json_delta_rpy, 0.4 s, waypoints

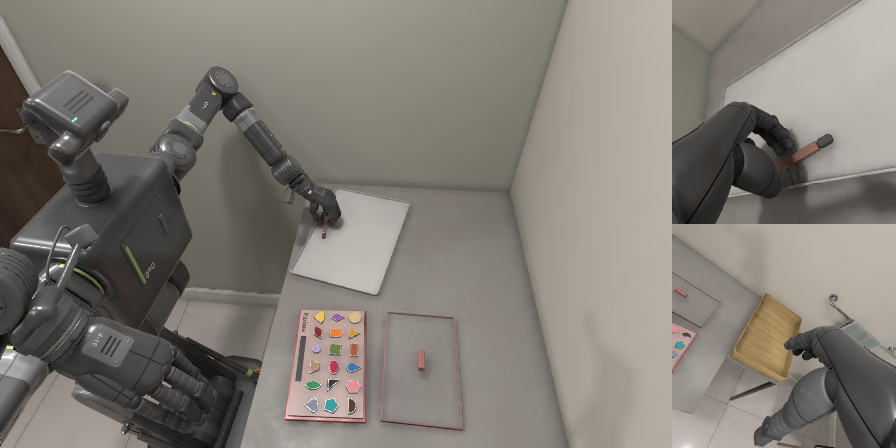R 311 -339 499, 0 0 -100, 100 0 0, 96, tips 15 -12 123, 21 106 124, 4 106 125, -13 107 122, -28 104 102. L 317 456 24, 0 0 -100, -99 -12 0, 19, tips 15 -30 124, 23 -64 125, 6 -63 125, -10 -41 66, -22 -39 59. Base. Camera 590 -538 1019, -17 70 -70, 98 19 -4

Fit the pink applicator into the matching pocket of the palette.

{"right": {"position": {"x": 0.2, "y": 0.1, "z": 0.0}}, "left": {"position": {"x": 0.6, "y": 0.2, "z": -5.5}, "grip": 0.08, "thumb": {"thumb_x": 0.0, "thumb_y": -6.1, "thumb_z": 0.0}, "index": {"index_x": 0.0, "index_y": 6.6, "index_z": 0.1}, "middle": {"middle_x": 0.0, "middle_y": 7.1, "middle_z": 0.1}, "ring": {"ring_x": 0.0, "ring_y": -0.2, "ring_z": 0.1}, "little": {"little_x": 0.4, "little_y": -0.2, "little_z": 0.1}}, "base": {"forward": 0.1, "left": 0.0, "turn_left": 0.0}}
